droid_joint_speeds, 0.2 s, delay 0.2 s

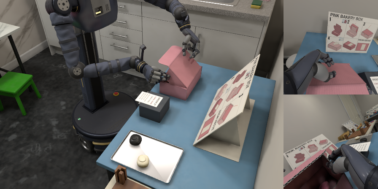R joints 23 13 -60 91 -63 -65 156, 599 -17 114, 86 45 -23, 50 -81 29, 0, tips 18 39 124, 23 54 126, 6 50 124, -10 43 56, -22 42 51. L joints 53 42 -54 102 46 -65 96, 621 126 184, 14 -66 -74, -87 -44 23, 20, tips 15 -29 124, 24 -64 126, 6 -64 125, -10 -40 66, -22 -39 59. Torso joints 679. Base. Camera 1228 -882 890, -53 56 -64, 75 67 -3

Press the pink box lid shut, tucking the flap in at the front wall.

[0.00, 0.00, 0.00, 0.00, 0.00, 0.00, 0.00, 1.00, 0.000, 0.000, 0.000, 0.000, 0.000, 0.000, 0.000, 0.000, 0.000, 0.000, 0.000, 0.000, 0.000, 0.000, 0.000, 0.11, -0.19, -0.03, -0.41, 0.46, -0.11, -0.52, 0.79, 0.000, 0.000, 0.000, 0.000, 0.000, 0.000, 0.000, 0.000, 0.000, 0.000, 0.000, 0.000, 0.000, 0.000, 0.000, 0.000, 0.000, 0.000, 0.00]
